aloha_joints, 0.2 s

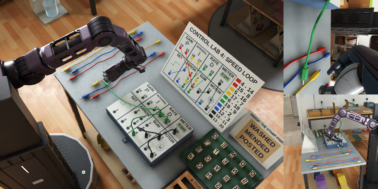R joints 13 118 -97 89 1 80 -50, 101 -461 68, 59 36 -72, -55 83 -4, 13, tips 12 22 104, 13 57 105, 5 37 62, -8 34 55, -18 33 50. Torso joints 581. Base. Camera -690 -292 1170, 49 -21 -85, -39 -92 1
[0.221, 2.056, -1.688, 1.559, 0.026, 1.404, -0.877, 0.16, 0.012, 0.022, 0.104, 0.013, 0.057, 0.105, 0.005, 0.037, 0.062, -0.008, 0.034, 0.055, -0.018, 0.033, 0.050, 0.581, 0.000, 0.000, 0.000]

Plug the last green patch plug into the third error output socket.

[0.226, 2.096, -1.702, 1.643, 0.051, 1.281, -0.878, 0.08, 0.013, 0.028, 0.103, 0.014, 0.051, 0.104, 0.005, 0.037, 0.062, -0.008, 0.034, 0.055, -0.018, 0.033, 0.050, 0.581, 0.000, 0.000, 0.000]
